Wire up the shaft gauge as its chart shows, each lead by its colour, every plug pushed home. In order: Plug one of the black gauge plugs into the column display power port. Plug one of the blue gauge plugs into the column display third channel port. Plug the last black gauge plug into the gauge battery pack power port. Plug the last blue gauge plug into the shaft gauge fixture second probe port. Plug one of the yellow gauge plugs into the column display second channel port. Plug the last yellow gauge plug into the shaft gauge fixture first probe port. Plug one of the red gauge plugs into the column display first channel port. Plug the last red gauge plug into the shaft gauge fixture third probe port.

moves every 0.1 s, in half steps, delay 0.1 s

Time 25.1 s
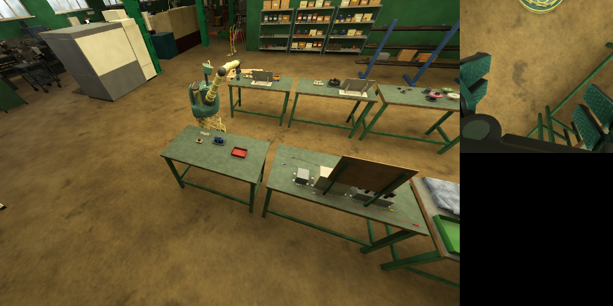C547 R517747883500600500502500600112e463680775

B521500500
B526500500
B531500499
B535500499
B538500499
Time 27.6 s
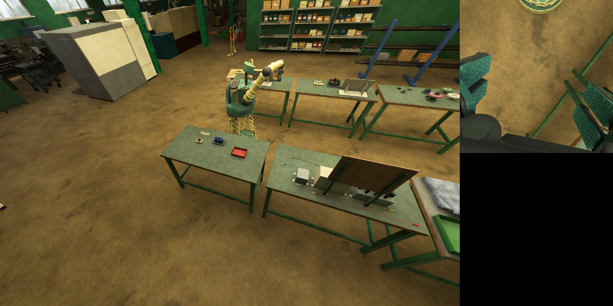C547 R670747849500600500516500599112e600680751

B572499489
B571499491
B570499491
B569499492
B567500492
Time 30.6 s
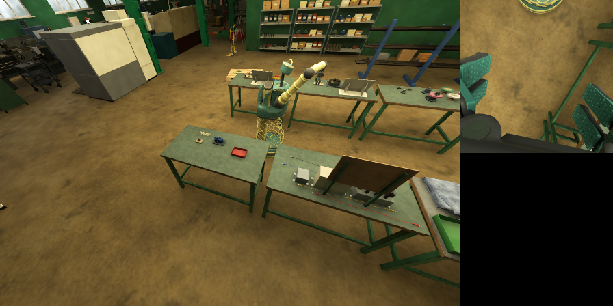C547 R790747806500600500528500596112e712680715

B520500497
B527500495
B534500494
B541500493
B547500492
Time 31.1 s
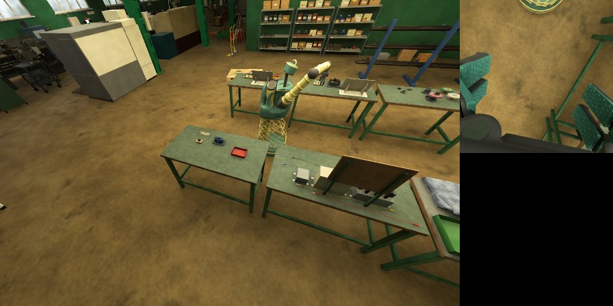C547 R804747800500600500529500596112e722680711

B553500491
B557499490
B561499489
B565499491
B568499490
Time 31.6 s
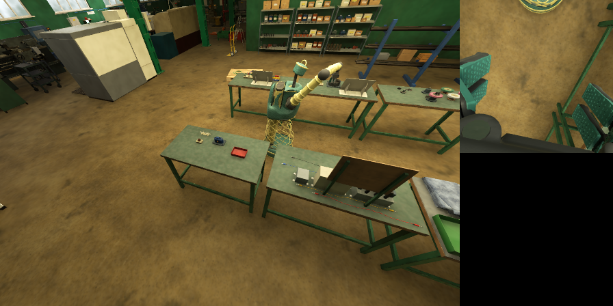C547 R833747785500600500533500594112e747680700

B570499490
B571499490
B571499489
B570499489
B568499490
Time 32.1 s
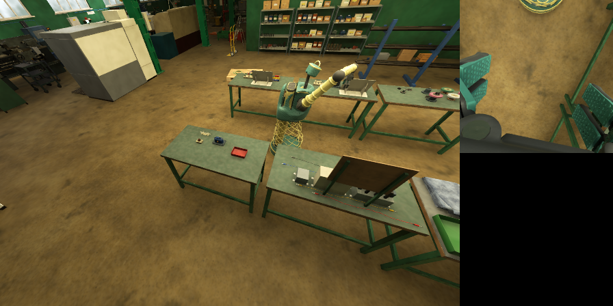C547 R869747765500600500537500593112e778680684

B566500490
B563500490
B560499489
B555499490
B549500493
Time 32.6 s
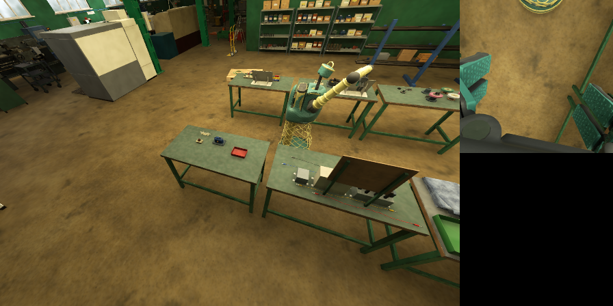C547 R900747746500600500541500591112e807680669

B544500494
B538500493
B531500494
B525500496
B517500497
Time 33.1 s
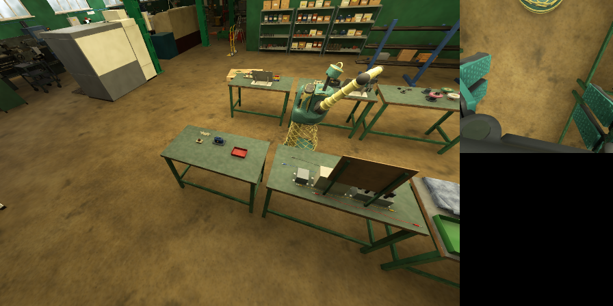C547 R919748734500600500543500590112e825680658

B509500498
B505500498
B508500493
B516500486
B525499478
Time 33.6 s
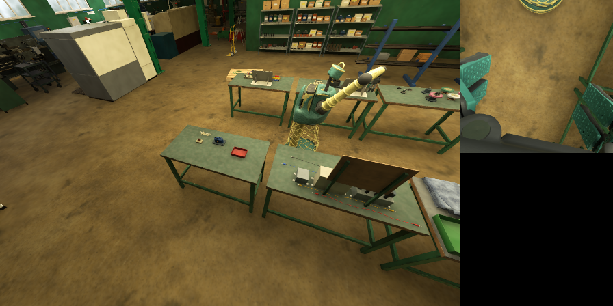C547 R923747730500600500544500590112e830680655

R504502495 B534499470
B542499465
B549498458
B555497452
B561497450
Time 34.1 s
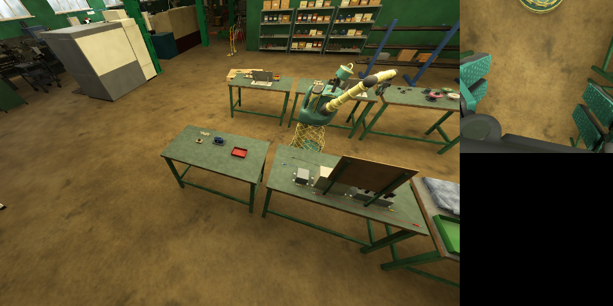C547 R937747701500600500556500583112e833680641

R499500497 B565497447
B567497444
B568496443
R498500499 B568496442
B566497446
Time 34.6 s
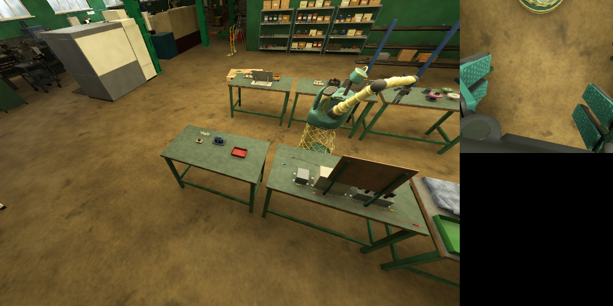C547 R951747651500600500573500569112e837680616

B563497448
B559497450
B553497456
B547498461
B539498469
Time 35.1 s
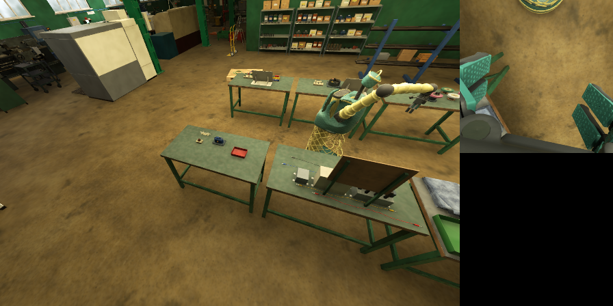C547 R954748606500600500584500554112e835680592

B531499475
R500498504 B522499483
R502498505 B512499489
B505499494
R499498506 B504499491
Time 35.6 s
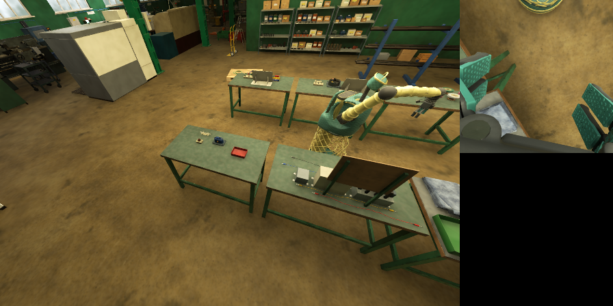C547 R954748589500600500588500548112e834680582

B508499482
B513499473
R498502495 B518499466
R499500497 B523499459
B528498451
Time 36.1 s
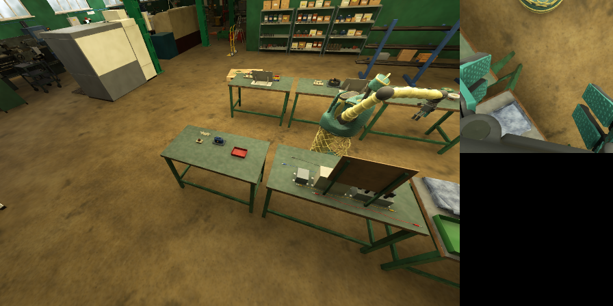C547 R946747574500600500592500539112e827680579

B532498444
B535498440
R498500499 B538497433
B540497428
B542497426
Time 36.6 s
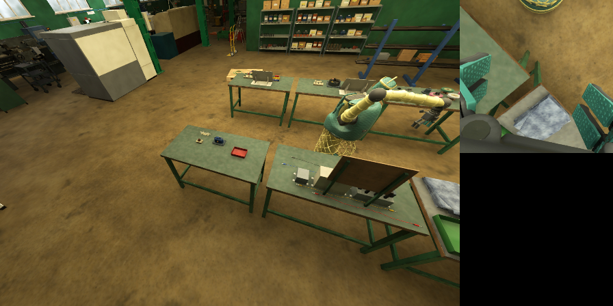C547 R922747540500600500599500515112e809680575

B543497424
B543497423
B542497424
B541497425
B539497429
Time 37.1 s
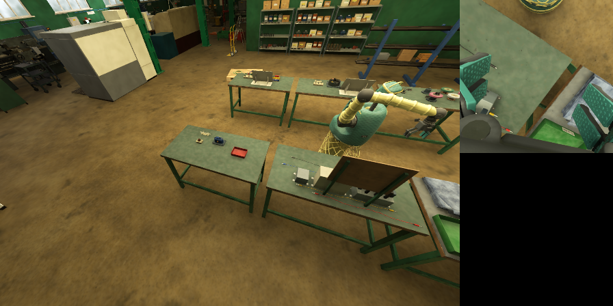C547 R882747508500600500599500485112e785680575

B537497434
B534498439
B531498446
B527498452
R502500501 B522499462
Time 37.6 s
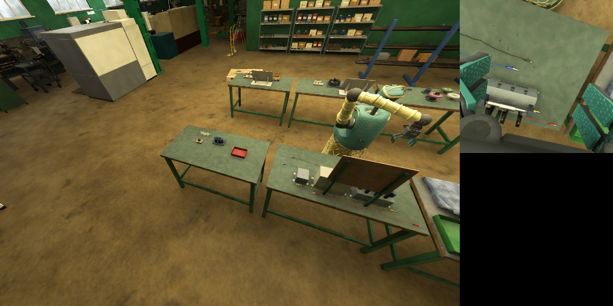C547 R844747492500600500592500461112e765680581

B517499471
R506498501 B512499478
B507499486
hold
hold
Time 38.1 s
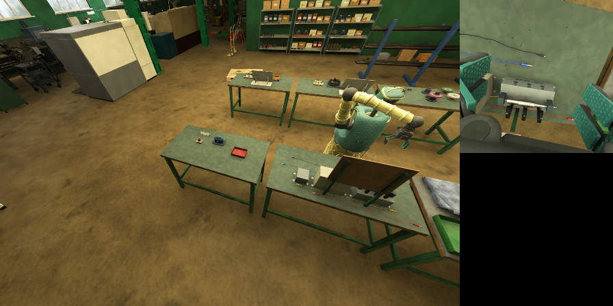C547 R830747488500600500588500453112e757680584

hold
hold
hold
hold
R503500499
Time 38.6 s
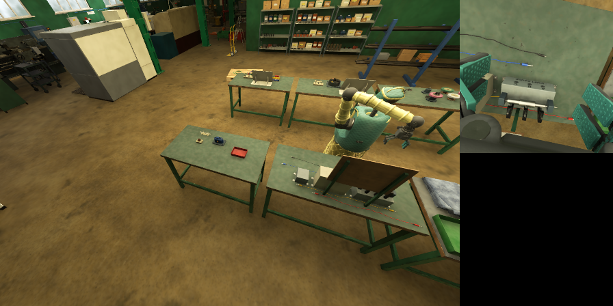C547 R829747488500600500588500453112e757680584

hold
hold
R501516498500492500460 B500500500
R500536496500482500460
R499554493500472500460
